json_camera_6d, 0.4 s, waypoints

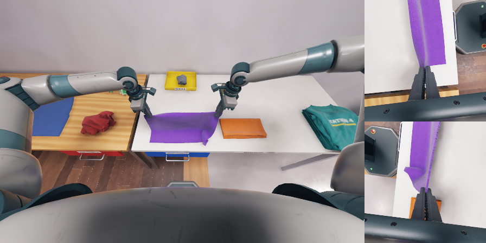R 194 -42 684, -12 53 84, 1 -84 54, 3. L -188 -36 697, 10 51 86, 0 86 -51, 4. Base. Head 0 57. Camera 1566, 0 -54 -84
{"right": {"position": [0.194, -0.042, 0.684], "rotation": [-0.993, -0.068, -0.096, 0.006, -0.843, 0.539], "gripper": 0.003}, "left": {"position": [-0.188, -0.036, 0.697], "rotation": [0.995, -0.050, -0.087, -0.001, 0.861, -0.509], "gripper": 0.004}, "base": [0.000, 0.000, 0.000], "head": [0.001, 1.000]}

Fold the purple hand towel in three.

{"right": {"position": [0.195, -0.055, 0.747], "rotation": [-0.991, -0.070, -0.112, -0.002, -0.842, 0.539], "gripper": 0.000}, "left": {"position": [-0.188, -0.050, 0.760], "rotation": [0.995, -0.046, -0.091, 0.000, 0.892, -0.451], "gripper": 0.000}, "base": [0.001, 0.001, 0.000], "head": [-0.001, 0.999]}
